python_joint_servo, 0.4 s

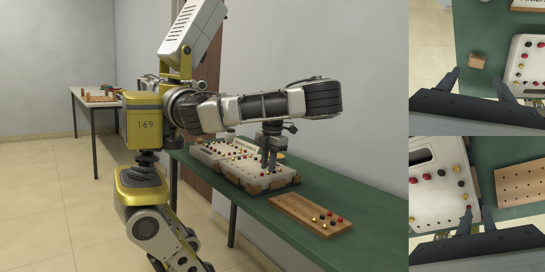R joints 110 44 -111 126 -83 76 -113, 343 -147 87, 0 0 -100, 19 -98 0, 23. L joints 78 99 -75 119 93 -92 21, 303 436 109, 0 0 -100, 0 -100 0, 76. Torso joints 350. Base. Camera -187 -879 429, 35 90 -27, 93 -35 5
right.servo_j([1.913, 0.776, -1.943, 2.195, -1.444, 1.327, -1.972])
right.gripper.move(0.023)
left.servo_j([1.368, 1.720, -1.303, 2.079, 1.627, -1.613, 0.363])
left.gripper.move(0.076)
torso.move(0.350)
base.move(0.000, 0.000, 0.000)

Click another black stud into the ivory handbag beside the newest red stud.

right.servo_j([1.925, 1.030, -1.969, 2.155, -1.468, 1.397, -2.250])
left.servo_j([1.367, 1.720, -1.304, 2.080, 1.626, -1.611, 0.363])
